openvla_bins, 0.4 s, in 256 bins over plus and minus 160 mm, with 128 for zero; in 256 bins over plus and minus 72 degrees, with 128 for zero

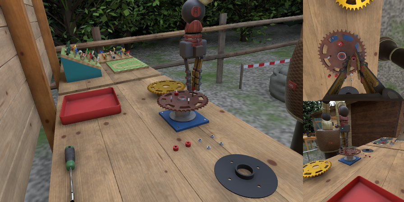R 167 -63 819, 7 91 41, 93 -21 30, 16. Base. Camera 435, -8 -91 -41

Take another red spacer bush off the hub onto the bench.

121 135 82 128 128 128 23 128 128 128
